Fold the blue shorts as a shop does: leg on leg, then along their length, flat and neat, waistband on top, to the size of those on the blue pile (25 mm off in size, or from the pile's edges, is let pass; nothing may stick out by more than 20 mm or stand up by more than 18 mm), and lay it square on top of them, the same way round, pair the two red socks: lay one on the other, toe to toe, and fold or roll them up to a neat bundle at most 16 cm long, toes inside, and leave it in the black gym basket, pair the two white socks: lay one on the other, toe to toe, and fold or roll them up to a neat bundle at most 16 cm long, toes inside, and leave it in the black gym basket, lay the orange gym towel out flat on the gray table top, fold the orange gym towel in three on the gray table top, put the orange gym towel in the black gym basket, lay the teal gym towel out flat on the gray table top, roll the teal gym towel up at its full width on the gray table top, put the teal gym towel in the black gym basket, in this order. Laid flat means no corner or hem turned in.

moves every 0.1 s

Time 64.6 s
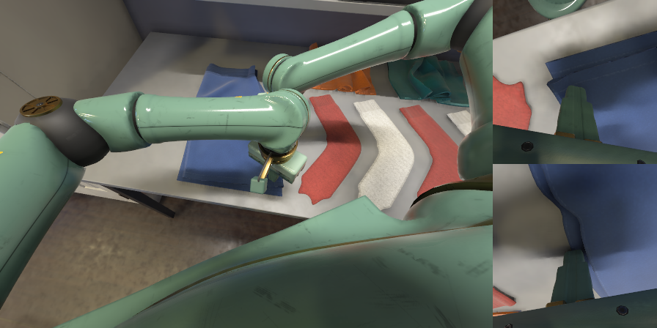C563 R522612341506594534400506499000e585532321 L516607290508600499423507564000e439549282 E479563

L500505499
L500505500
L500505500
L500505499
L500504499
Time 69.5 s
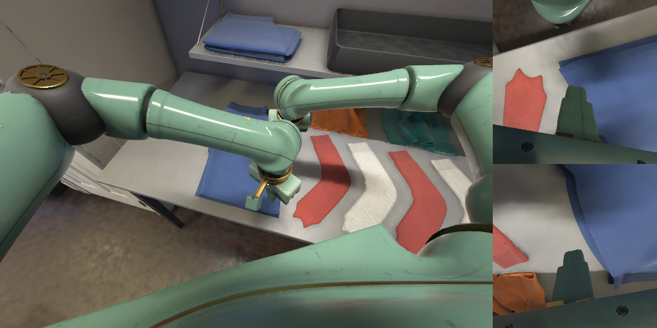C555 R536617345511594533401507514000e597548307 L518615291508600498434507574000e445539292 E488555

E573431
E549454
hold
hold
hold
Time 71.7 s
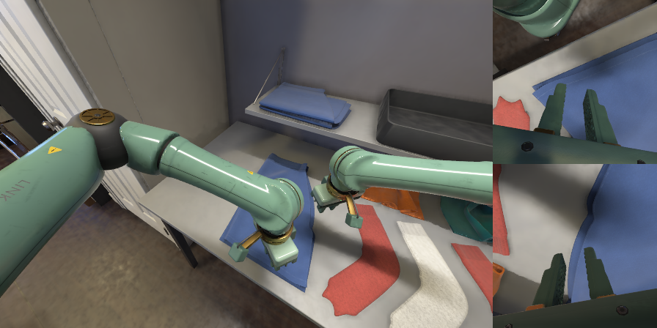C543 R558619320509598519404513476023e616551277 L513620288505600496465505594022e442542303 E500543

R498499489494484498500 L481500505501504501500
R498499489495483499504 L481499504500505500504
R498499489495483499500 L482499504500505500500
R497499489496483499504 L482499505501504501504
R496500490497483499500 L481499505501505501500
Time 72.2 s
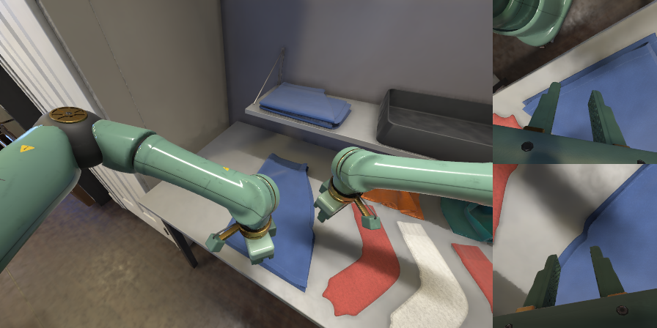C543 R557619314506599512417512445036e617551276 L503620291504600497474504596034e432542303 E500543

R495500490497483500504 L481500505500505501505
R493500491497483500500 L481500505500504501500
R491500491498483500504 L481499505501504501503
R490499491498483500500 L482499504501505501500
R490499492498483500503 L482500504501505501504
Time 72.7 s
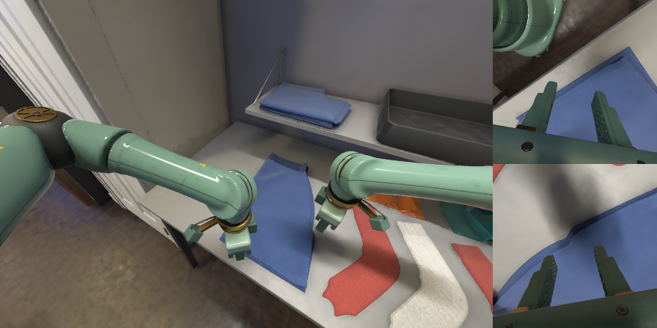C543 R553619309503600508440509421044e616552276 L492619294503600498483502598042e422541301 E500543

R489500493497483500500 L482500504500504501500
R488500493497484500504 L483499505500504501504
R488499493498485500500 L484499505501504500500
R488499493498486500500 L484499504501504500503
R488500494498486500500 L485500503500503501500
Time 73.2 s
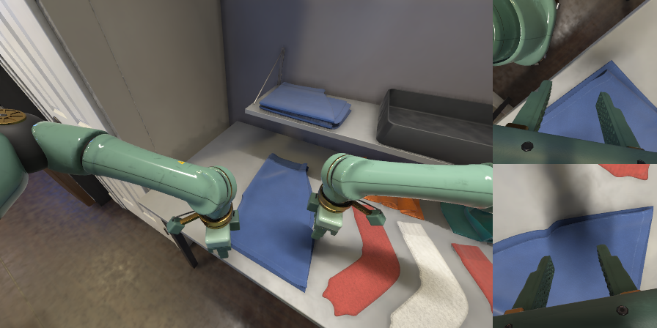C543 R546619305501600504466505406051e613553280 L483619296502600499491501600053e413541299 E500543

R488500495498487500505 L486500504500503501503
R489500495498488500500 L487499504501503501500
R490500496499488500500 L488499503501503500500
R490500496499489500500 L489499502500503500500
R490499496499491500504 L490499502500503501504
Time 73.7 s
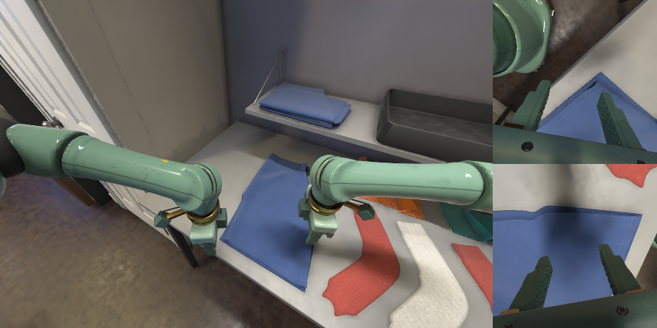C543 R540619303501600502489502401056e609554283 L476619298501600499496501600056e407541296 E500543

R491499497499491500500 L490500503501502501500
R493499497499492500500 L492500502501502500500
R496500498 L495500501
hold
hold
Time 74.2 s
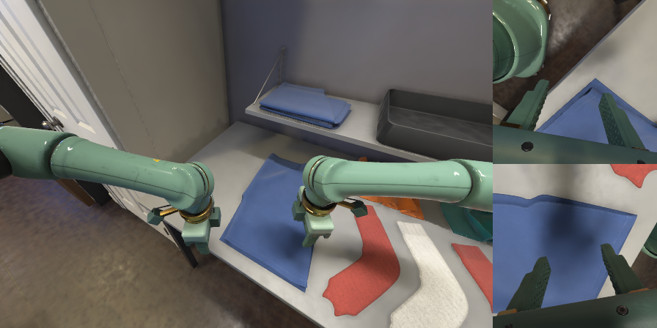C543 R537619302501600500500500400060e607555285 L472619299500600500499500600060e404541295 E500543

hold
L500499499
hold
B502501497
B504503493
B507506489
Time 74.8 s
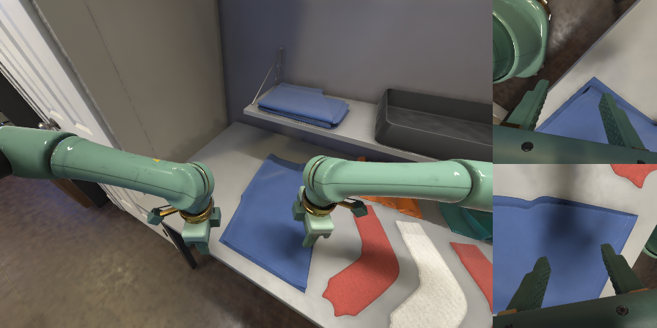C543 R537619302500600500500500400060e606555285 L472619299500600500499500600060e403541294 E500543

B511508484
B514510479
B516512475
B519514471
B521516467
